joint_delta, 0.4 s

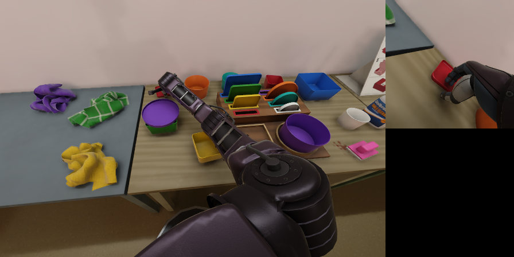R joints 48 25 -28 65 13 -62 34, 682 -277 16, 17 -6 -98, 93 -32 18, 22, tips 13 22 105, 20 57 105, 5 57 105, -8 34 56, -18 33 50. Torso joints 578. Base. Head -36 53. Camera 111 -46 511, 48 -35 -80, -59 -81 0

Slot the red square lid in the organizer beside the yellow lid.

R500500500500499500500490t500505500i500496500m500495500r500500500l500500500 B500500500
